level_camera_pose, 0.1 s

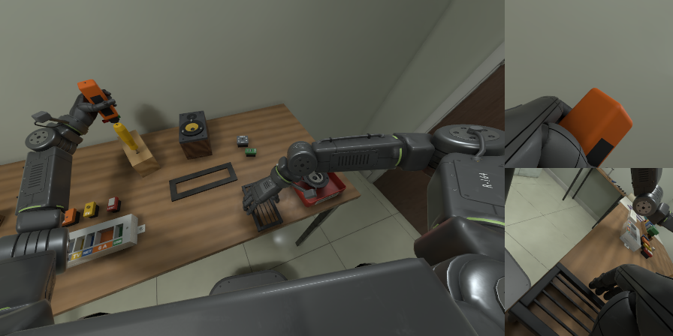R 33 490 220, 0 100 0, -94 0 -35, 81, tips 12 -10 103, 18 89 104, 4 90 105, -11 90 102, -23 86 87. L -444 284 495, 85 -7 52, 53 20 -83, 25, tips 20 -3 104, 17 -44 99, 4 -38 92, -9 -36 91, -24 -43 90. Base. Camera 523, 0 80 60, 100 0 0
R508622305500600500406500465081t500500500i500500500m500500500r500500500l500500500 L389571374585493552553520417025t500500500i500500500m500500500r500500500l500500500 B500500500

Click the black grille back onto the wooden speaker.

R508622305500600500406500465080m500499500l499503499 L389576374585493552552520417010t494493501i500515492m502509490r502511490l507509495
